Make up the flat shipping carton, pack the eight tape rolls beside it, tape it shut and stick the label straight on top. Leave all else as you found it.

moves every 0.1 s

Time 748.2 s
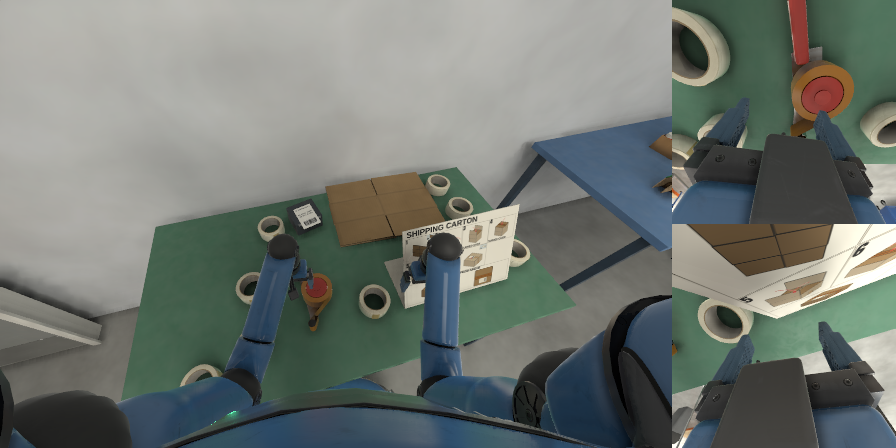C553 R565689328500600500600500509094e554656253 L466695331500600500600500509094e450654255

hold
R496500490504497499500
R490499475511493496500
R486495457514488494500
R485491442512484492500
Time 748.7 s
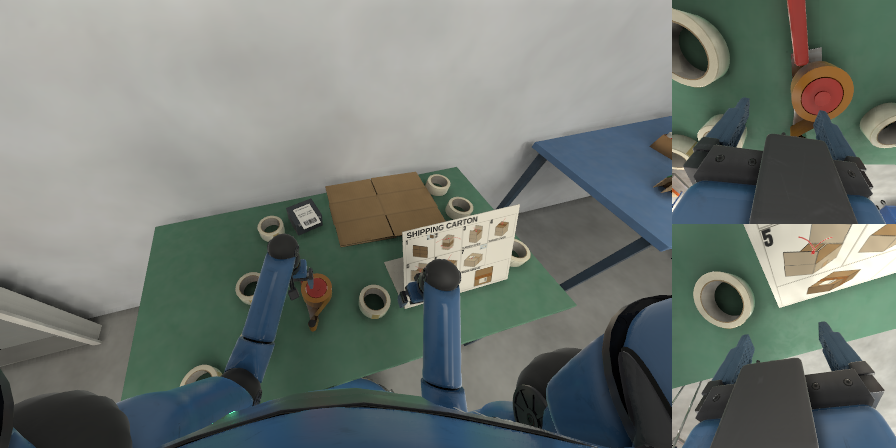C553 R560688314506599516597491522094e552655234 L466696331500600500600500509094e450654254

R489491452507487494500
R496496479502494497500
R500500498
hold
hold
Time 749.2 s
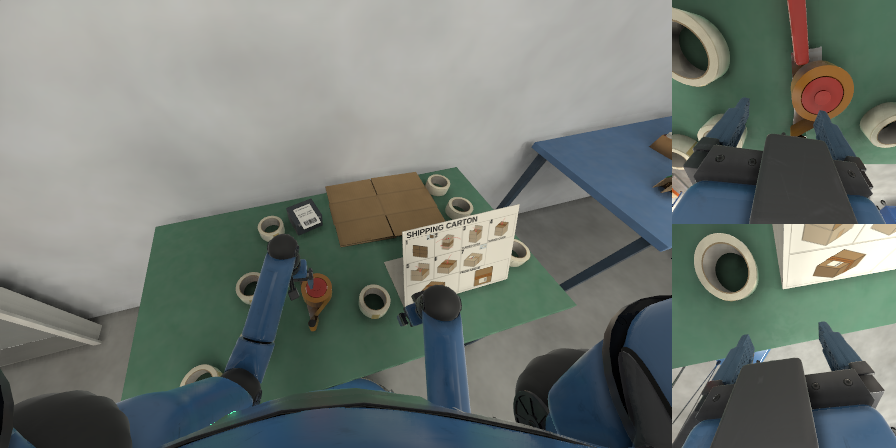C553 R558686305508598520594486530094e553651216 L466696331500600500600500509094e449654254

hold
hold
R499499497
hold
hold
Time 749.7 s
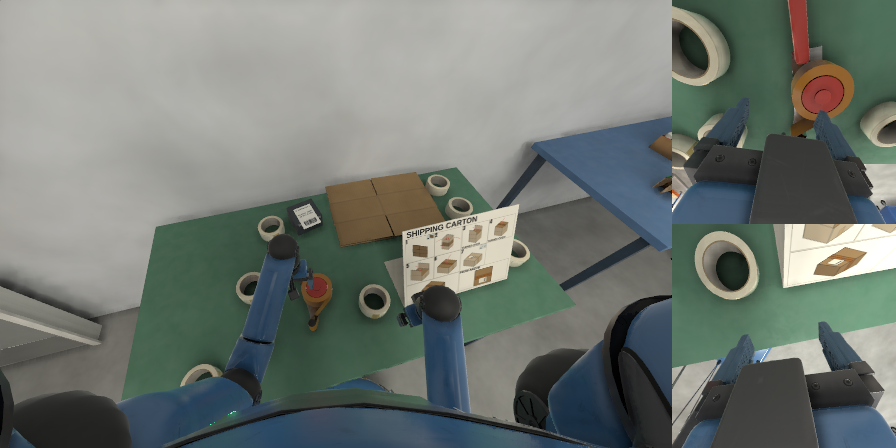C553 R558686306508598520594486530094e553651217 L466695331500600500600500509094e450654255

hold
R500500500 B501495497
R500500499 B504484490
B507469480
B510457472
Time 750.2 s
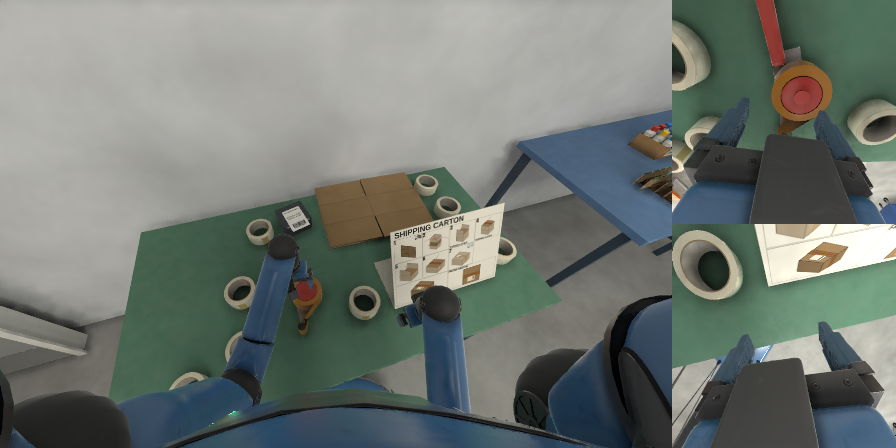C553 R560685306509597520594485529094e554651218 L467695332501600501600499509094e450654254

B511450468
B511448467
B510452469
B509461475
B506475484
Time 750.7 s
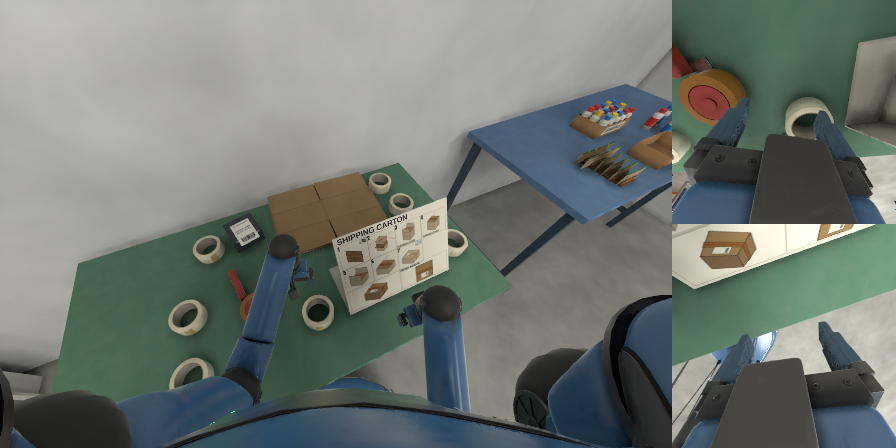C553 R557686305508598520595486530094e549651216 L465695331500600500600500509094e446654253

B502490493
hold
hold
hold
hold
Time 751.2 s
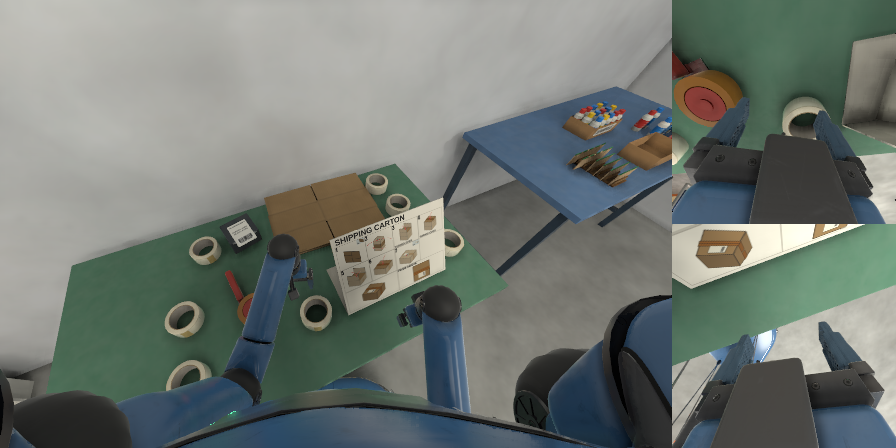C553 R559686305509598520594485530094e554651217 L467696331501600500600499509094e451654255

hold
hold
hold
hold
hold
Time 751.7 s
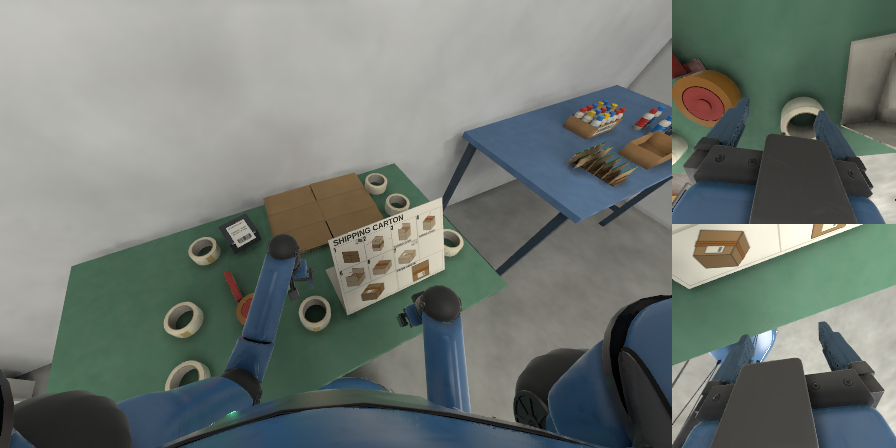C553 R558686305508598520594486530094e553651217 L466695331500600500600500509094e450654255

L514485520501502491460
L529470541501505482460
L534463549502506480460
L535464547503506480500
L536463544504508481469
